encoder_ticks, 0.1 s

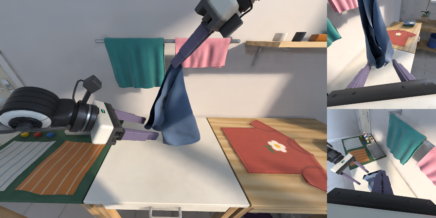R joints 121 35 -78 88 -68 76 7, 508 -40 1253, 39 56 -73, 82 -58 0, 3. L joints 108 62 -96 133 -95 39 23, 436 55 1057, 45 -68 -58, -84 -55 0, 82. Torso joints 324. Base. Head 0 33. Camera 159 0 1313, 84 0 -55, 0 -100 0
3430,2451,1158,3050,1277,2916,2132,3,3276,2758,954,3566,964,2497,2304,82,324,0,0,2048,2048,2425

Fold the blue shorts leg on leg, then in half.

3430,2451,1158,3051,1277,2916,2133,2,3263,2732,950,3557,926,2489,2335,79,324,0,0,2048,2048,2426
